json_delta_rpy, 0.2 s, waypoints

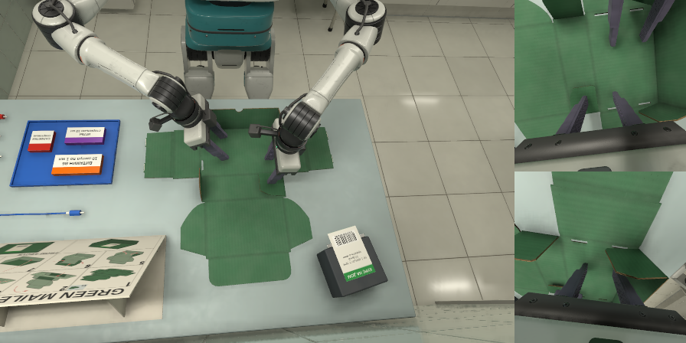R 503 -37 19, -1 43 -90, -100 -2 0, 60. L 582 94 24, -5 -11 -99, -100 -2 5, 60. Base. Camera 923 -36 781, -40 11 -91, 7 99 9

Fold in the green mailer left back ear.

{"right": {"position": {"x": -0.5, "y": -0.3, "z": -12.8}, "rotation": {"roll": -0.6, "pitch": 0.1, "yaw": 0.3}}, "left": {"position": {"x": -3.4, "y": 1.8, "z": 3.3}, "rotation": {"roll": 0.0, "pitch": 0.3, "yaw": 0.0}}}
